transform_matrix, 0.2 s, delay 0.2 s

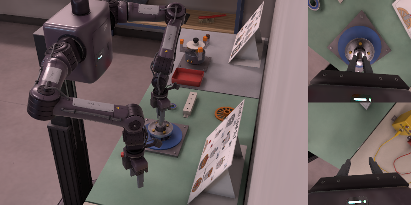R 423 -400 194, 0 0 -100, 71 -71 0, 56. L 370 61 125, 0 0 -100, 70 -71 0, 19. Base. Camera 829 -1369 1289, -26 77 -58, 95 31 -2
right matrix: 0.709 0.706 -0.001 0.423 0.706 -0.709 0.000 -0.400 -0.001 0.000 -1.000 0.194; gripper: 0.056
left matrix: 0.711 0.703 0.005 0.370 0.703 -0.711 0.002 0.061 0.005 0.002 -1.000 0.125; gripper: 0.019
base: 0.000 0.000 0.000

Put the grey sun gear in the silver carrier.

right matrix: 0.709 0.705 -0.001 0.423 0.705 -0.709 -0.001 -0.400 -0.001 0.001 -1.000 0.194
left matrix: 0.772 0.636 0.003 0.369 0.636 -0.772 0.003 0.060 0.004 -0.001 -1.000 0.122; gripper: 0.009
